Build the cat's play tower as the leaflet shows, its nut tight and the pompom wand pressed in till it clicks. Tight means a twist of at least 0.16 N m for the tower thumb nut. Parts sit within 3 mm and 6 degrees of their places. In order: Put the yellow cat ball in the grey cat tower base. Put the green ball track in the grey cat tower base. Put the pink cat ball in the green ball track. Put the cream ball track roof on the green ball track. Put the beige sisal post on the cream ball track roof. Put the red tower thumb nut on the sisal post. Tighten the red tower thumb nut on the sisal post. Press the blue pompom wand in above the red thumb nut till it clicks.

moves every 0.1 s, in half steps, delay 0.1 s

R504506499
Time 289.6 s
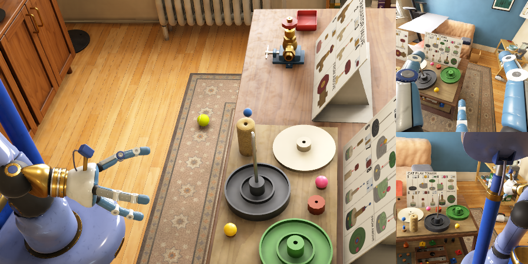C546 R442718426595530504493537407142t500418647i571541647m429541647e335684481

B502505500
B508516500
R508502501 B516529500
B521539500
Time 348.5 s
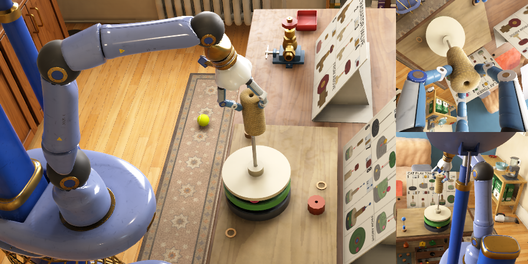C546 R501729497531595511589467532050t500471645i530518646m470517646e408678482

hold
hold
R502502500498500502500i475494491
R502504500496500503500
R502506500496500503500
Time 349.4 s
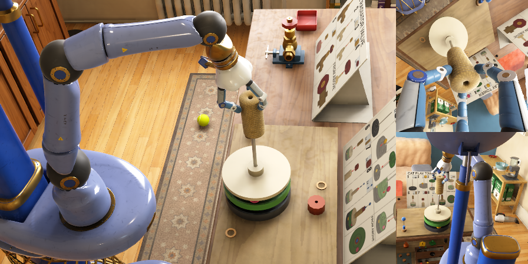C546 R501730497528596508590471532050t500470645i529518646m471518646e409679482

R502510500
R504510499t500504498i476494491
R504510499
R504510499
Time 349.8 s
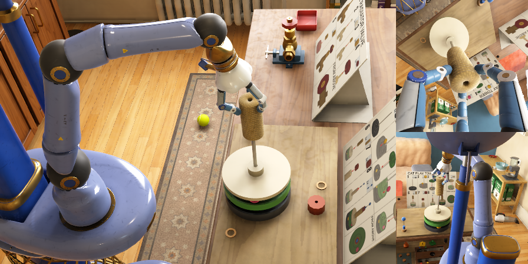C546 R500732497528596508590471532050t500470645i529518646m471518646e409679482

Rm525494491
hold
hold
R504518499
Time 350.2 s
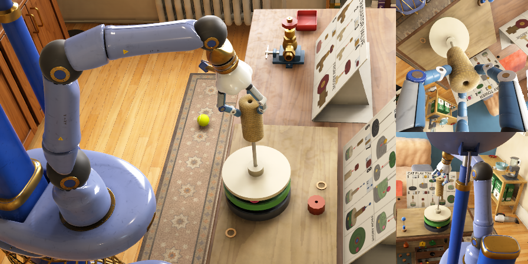C546 R500733497528596508590471532050t500470645i529518646m471518646e409679482

R504536499
R504548499
R502554500i477494492m524495491
R502560500
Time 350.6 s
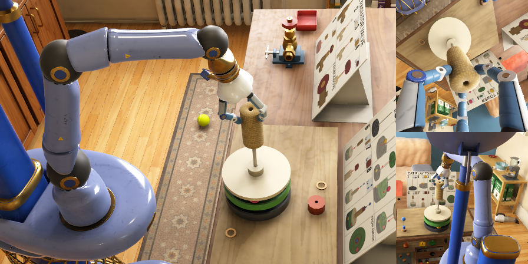C546 R500741497527596508590472532050t500470645i529518646m471518646e409679482

R504562499m524494491
R504564497
R502562498
R502554500t500505499i477493492
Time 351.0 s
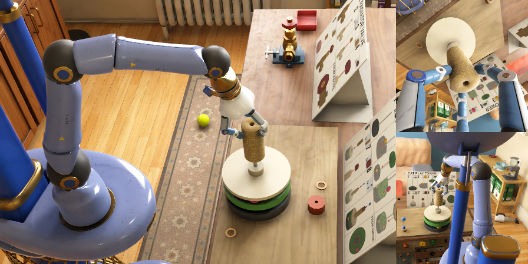C546 R500755497527596508590472533050t500470645i529518646m471518646e410679483

R504540499
R504530499
R502520500
R502510500
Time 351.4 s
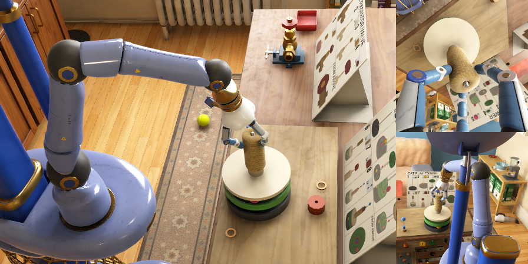C546 R500763497527596508590471532050t500470645i529518646m471518646e412680483

Rm523495492
Rm523495491
hold
R504502497
hold
R504504499i478494492m524494491
hold
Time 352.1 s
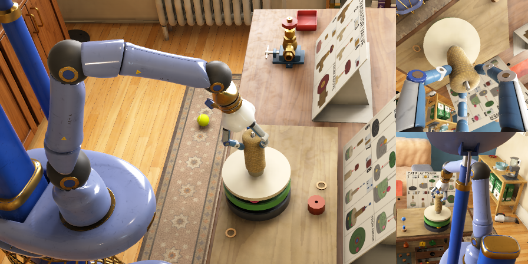C546 R500764497527596508590471533050t500470645i529518646m471518646e413680483

Rt500504499i483494495m517493494
Rt500501500i494498499m506498499
Rt500499500i501500500m500501500
Rt500499500i501501500m499501500
R504504499t500498500i501501500m499501500
Rt500497500i501501500m499501500
Rt500493500i505503500m496503500
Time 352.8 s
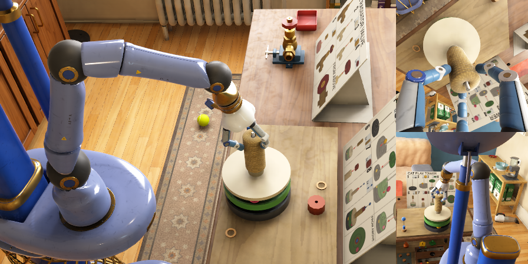C546 R501764497528596508590471533055t500468645i531519646m468519646e413680483

Rt500492501i505502500m494503500
Rt500493501
Rm498500501
hold
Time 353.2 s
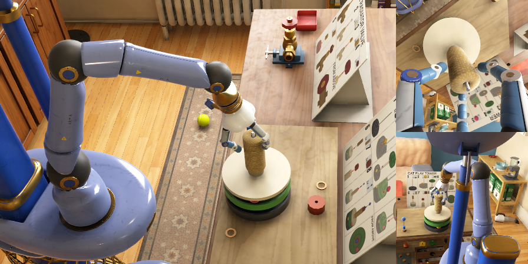C546 R500764497528596508590471533067t500460646i535521646m464522646e413680483

R502500500
R502496498i501500501
R500490498
R500488498
R502492498
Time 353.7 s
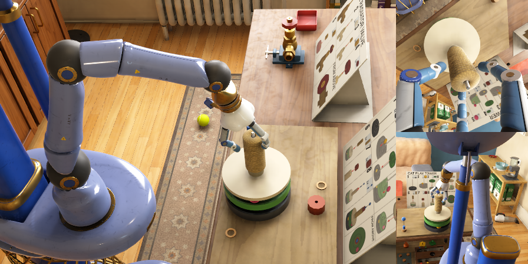C546 R500763497528596508590471533068t500458646i536522646m463521647e412680483

hold
hold
hold
R500492498496492501500
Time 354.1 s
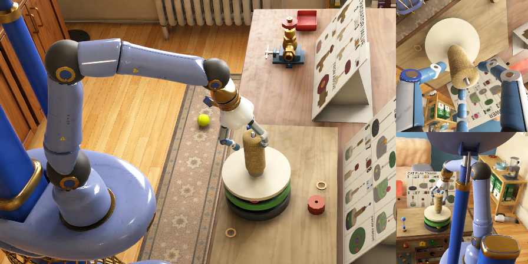C546 R500762497528596508590471533069t500458646i537522647m463521647e411679483

R495482497494482501500
R497476496492476501500
R499474494490472504500t500503500i497498500m503498500
R505472491488468504500t500502500i497498499m503498499
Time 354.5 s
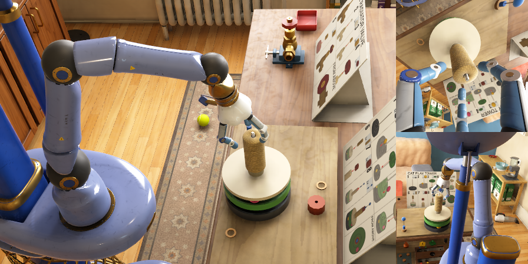C546 R498758496527596507586473544069t500458646i537521647m463521647e410679482

R510470488488466504500t500508499i490494498m510494498
R518470487490466504500t500501500i498499500m502499500
R524474486490466504500t500507499i491495498m509495498
R532480483491466506500t500498501i503501501m497502501
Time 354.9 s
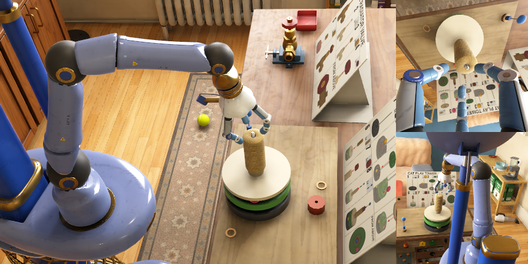C546 R500750494523597505570480568056t500463646i531518646m470518646e412679482

R538484482491466506500
R543490479490466504500
R545498479490466504500t500499500m498501500
R547508478492466503500
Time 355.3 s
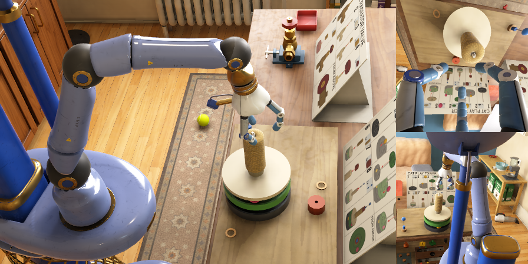C546 R507747490518598503553487584059t500462647i532518647m468519647e420683482

R549518478492464503500
R550524482492464503500e513508506
R550530484494466503500
R550538486494466503500
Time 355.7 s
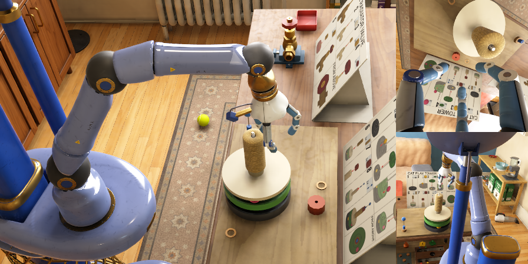C546 R517750486514599502526495596060t500462647i533518647m467519646e432689481

R548542484494464503500
R547546489494464503500
R547552489494466503500
R545556491496466503500
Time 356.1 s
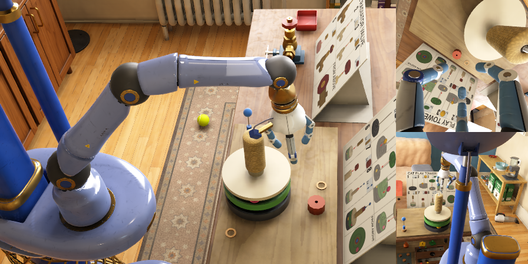C546 R526760483511599501499499600060t500462647i533518647m467519646e443697480

R541558493496464503500
R540562494496464503500
R538568496496466503500
R536572498496466503500
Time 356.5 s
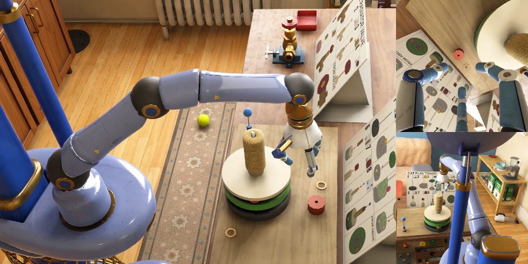C546 R534773481507600501472502596060t500462647i533518647m467519646e453707478

R532574497496464503500
R530576499499464504500
R528576500499466504500
R527574502498466502500
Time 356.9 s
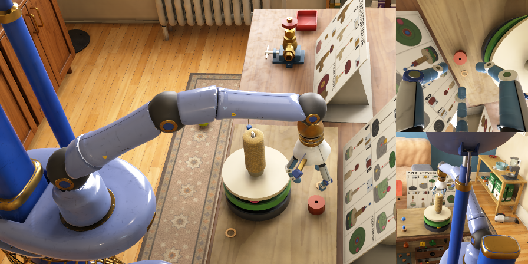C546 R539787481505600500451502587060t500462647i533518647m467519646e460719477

R525568502498466502500
R520558501498470502500
R516548499500474502500
R512534500500480502500
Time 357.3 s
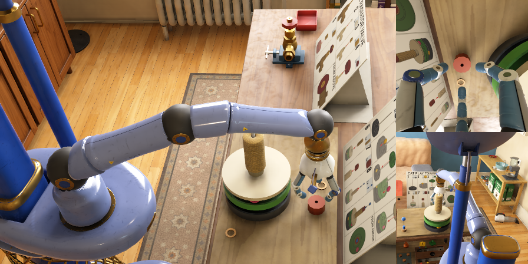C546 R542803482502600500429502570060t500462647i533518647m467519646e465729476

R512524500500486502500
R512514500
R510506498500498500500
hold
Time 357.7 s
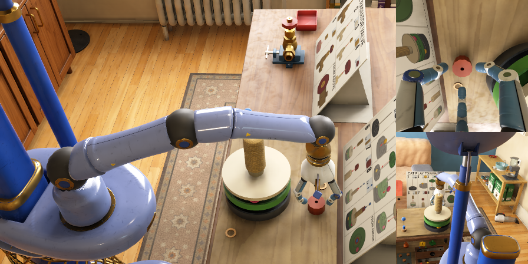C546 R542807482501600500423501564060t500462647i533518647m467519646e467733476

hold
hold
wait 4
R510518498500500502500
R510532496
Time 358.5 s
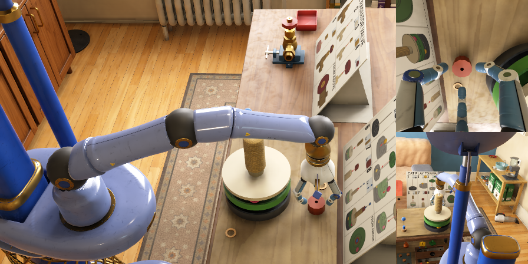C546 R542807482501600500423501563060t500462647i533518647m467519646e466732476

R512538496500498502500
R510538498
R510532500
R510524500
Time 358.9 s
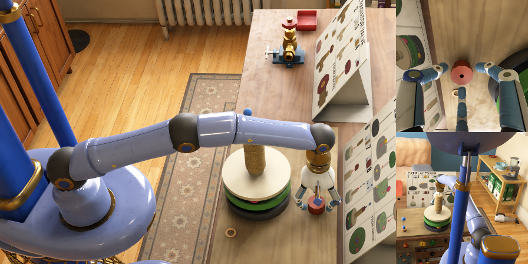C546 R542814481500600500422500563060t500462647i533518647m467519646e468736475

hold
R512506498
Rt500503500i497499500m502499500
Rt500509500i492496500m507496500
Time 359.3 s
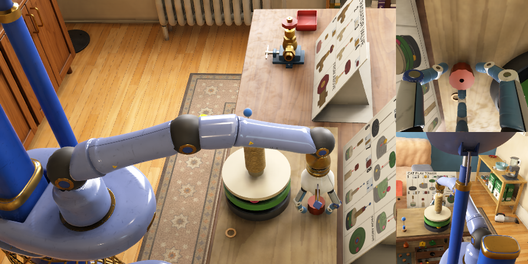C546 R542817481500600500422500563060t500462647i533518647m467519646e468737475

R510502500t500502500i498499500m502499500
Rt500507498i491495497m509495497
Rt500504500i496498500m503498500
Rm503498500
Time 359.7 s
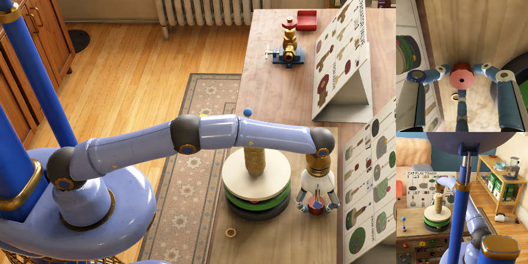C546 R542817481500600500422500563050t500467647i528516647m471517646e468737475

Rt500502499i497498499m503498499
Rt500509496i488493495m512493495
Rt500515494i481489491m519489492
Rm519489492
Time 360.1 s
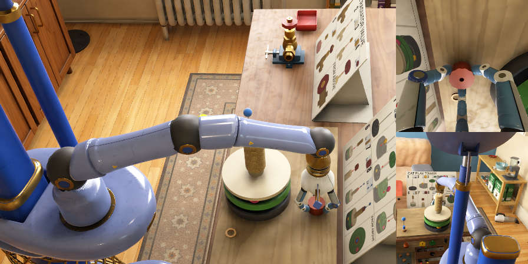C546 R542817481500600500422500563042t500471646i524514646m475515645e468737475

hold
Rm518490492
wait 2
R508478501500496500500
R506450501500492500500
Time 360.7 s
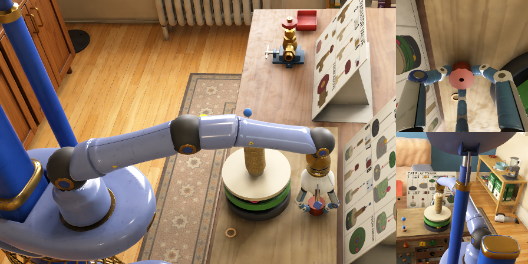C546 R542816481500600500422500562041t500471646i524514646m475515645e468737475

R501428504500490502500
R497418507500488502500
R491410507500488502500
R483408511500488502500e447396512
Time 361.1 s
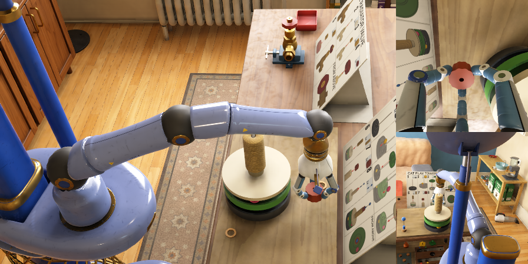C546 R539800482500600500417500556041t500471646i524514646m475515645e465729475

R480406513500486502500
R476406514500486502500
R472410513500486502500
R468410515501484504500
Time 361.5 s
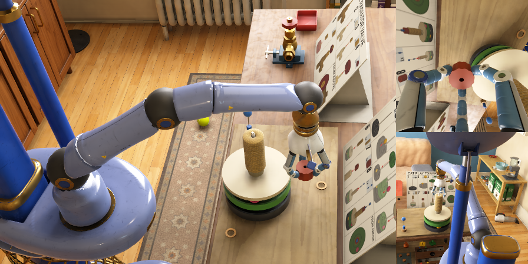C546 R533779485500600499412500547041t500471646i524514646m475515645e459716477

R465412520501484504500
R461416520500484502500
R455416521500484502500
R451420522500482502500m517489493
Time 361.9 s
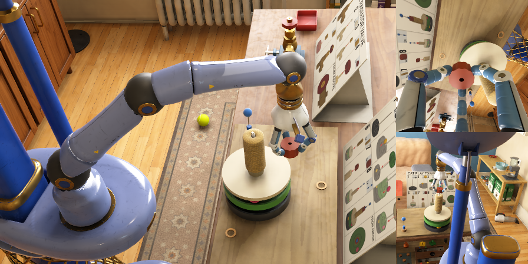C546 R523760489499600499407500536041t500471646i524514646m475515645e450704477

R445430525501482504500
R442440527502482502500
R442464527502482502500
R445492523500482502500
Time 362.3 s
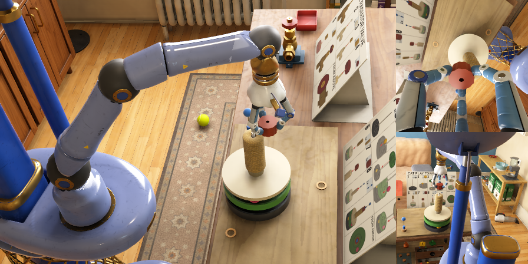C546 R510745494500600499403500523041t500471646i524514646m475514646e438693478

R462514516500484500500
R481524509502488500500
R496518503
R504508499
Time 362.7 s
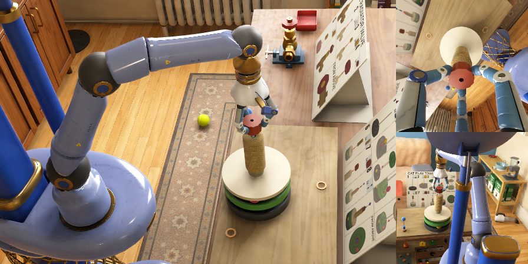C546 R501748498500600500401500513041t500471646i524514646m475514646e429687478

hold
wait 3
R506500501
hold
hold
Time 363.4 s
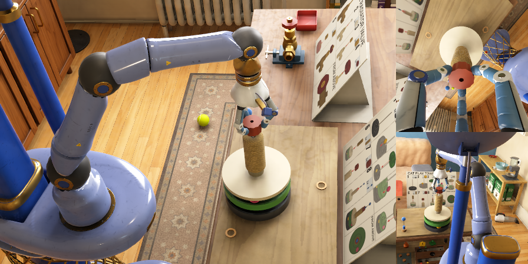C546 R502749497499600500401499513041t500471646i524514646m475514646e429687478

hold
hold
R504502499500496500500
R504506499500494500500
R504508499500492500500
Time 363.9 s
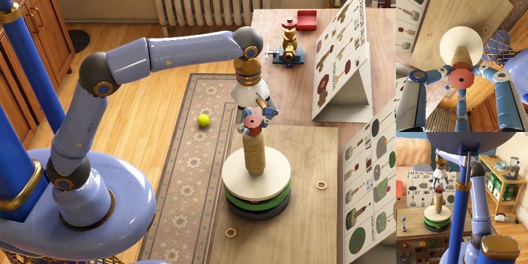C546 R502749498500600500401500511041t500471646i524514646m475514646e429687478

R504510499500490498500
R504510499500490498500
R504508499
R504508499500498500500
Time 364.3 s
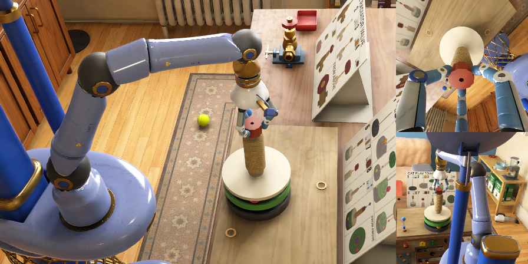C546 R502751498501600499400501505041t500471646i524514646m475514646e428687478

R504508499i484489492m518489492
R504508499
R504508499
R504506499
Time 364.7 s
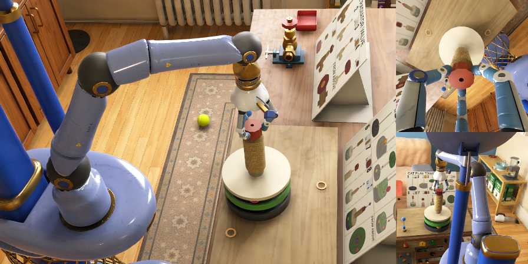C546 R502753497501600499400501504041t500471646i524513645m475514646e428687478

R504506499
R504508499
R504504497
R506502499
hold
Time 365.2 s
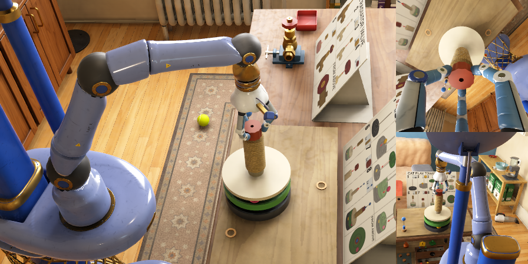C546 R501753497501600500400501504041t500471646i524513645m475514646e428686478

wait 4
R506504499
R504506499
R504508499
R504504499
hold
R506504499
hold
hold
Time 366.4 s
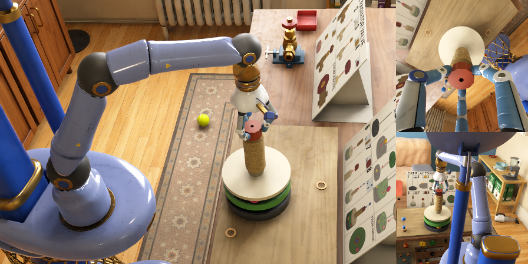C546 R501753497501600500400501504041t500471646i524513645m475514645e428687478

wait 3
R506506499
R506504499
R504502499
hold
R504500499
R506500501
hold
R504504501
R504506501
hold
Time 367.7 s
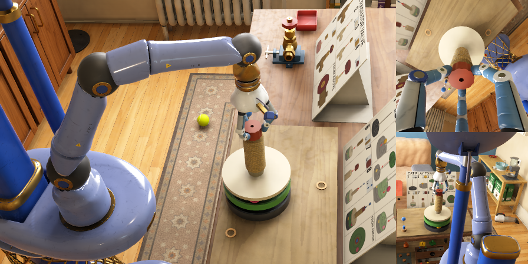C546 R501753498501600499400501504041t500471646i524513645m475514645e428687478

R504506501
R506506501
R508504501
Ri484491493m517488492
R506502501
R508500499
R506502499
R506504499
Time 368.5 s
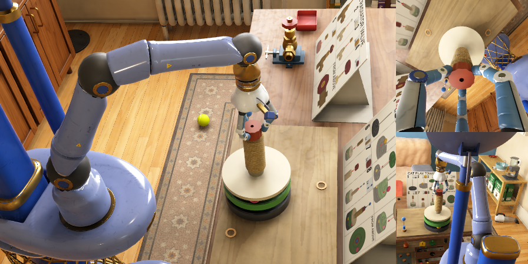C546 R502753498501600499400501504041t500471646i524514645m475515645e428687478

R506506499
R504506499
R506508497
R506506497
R504502497
R504504497
hold
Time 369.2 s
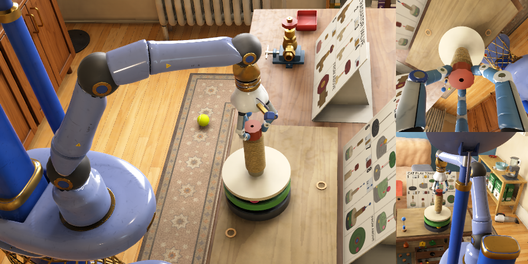C546 R501753497501600500400501504041t500471646i524514645m475514645e428687478

R504506499
hold
R504508497
R502506498
R502504498
R504504499
hold
R504506499
hold
R504508499
R502506500
R502504502
hold
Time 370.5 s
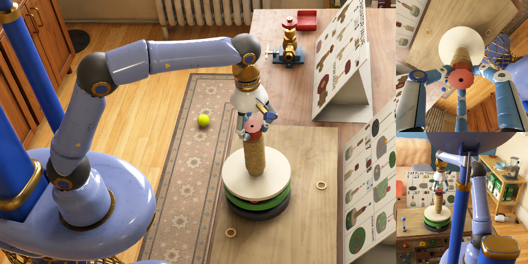C546 R501753497501600500400501504041t500470646i524513645m475513645e428686478

hold
R504506501
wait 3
R503504506
hold
R505502505
R505500505
R505502503
R504504501
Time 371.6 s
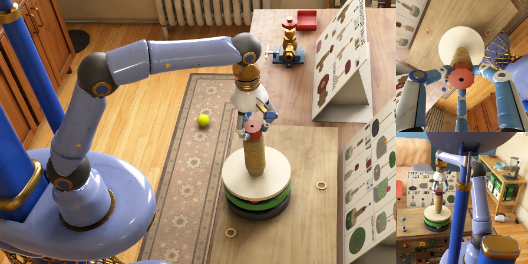C546 R501753498501600499400501504041t500470646i524513645m475514645e428687478

R504506501
hold
R505508503
R507506505
R509502505
R506504501
hold
R504506501
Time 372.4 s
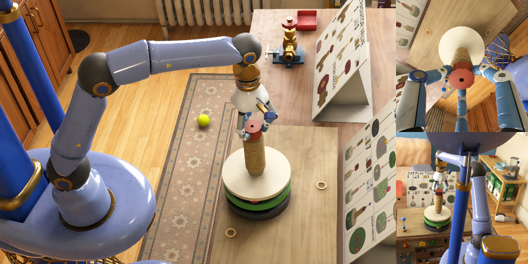C546 R501753498501600499400501504041t500471646i524514645m475514645e428687478

R504508501
hold
R506506501
R510504500
Ri484489493
R508502501
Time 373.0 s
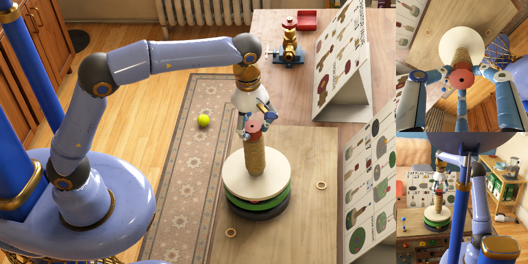C546 R502753498501600499400501504041t500471646i524514645m475515645e429687478

R508500499
R508502499
R506504499t499514495m517487491
R506506499
R506508499
hold
R508506497
R507504495
R506504497
R504504499
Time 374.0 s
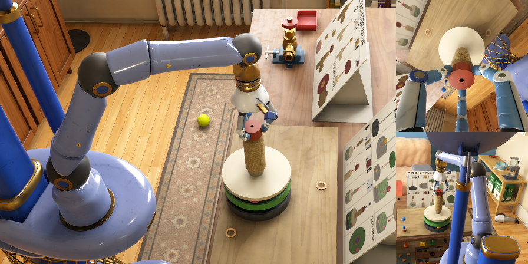C546 R502753497501600499400501504041t500471646i523514645m475514645e428687478

R504506499
hold
R504508499
R506506497
R503504493
R504504499
hold
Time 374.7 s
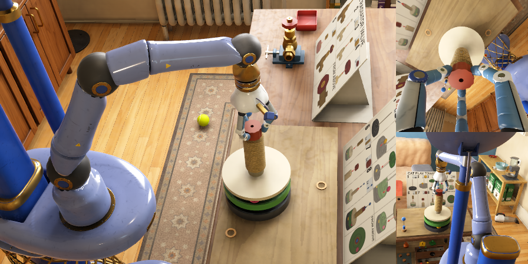C546 R501753497501600499400501504041t500471646i523513645m474514645e428686478

R506506499
R504508499t499515494i486490493
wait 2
R504504497
R501504496
R501502496
R502500498
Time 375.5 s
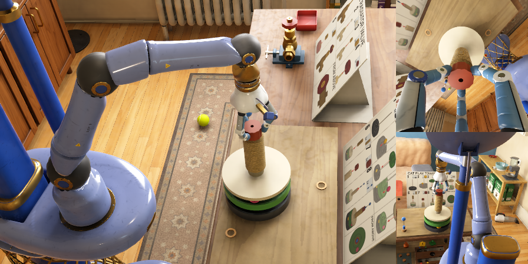C546 R501753497501600499400501504041t500470646i523513645m474513645e428686478

R502502500
R504504499
R504506499t499515494i487491494m519490492
hold
R502506500
R502506498
R500502500
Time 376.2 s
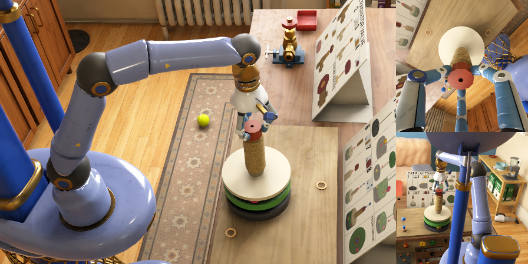C546 R501753497501600499400501504041t500470646i523512645m475513645e428686478

R502504502
R504506501500498502500
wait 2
R502508500
R502506502
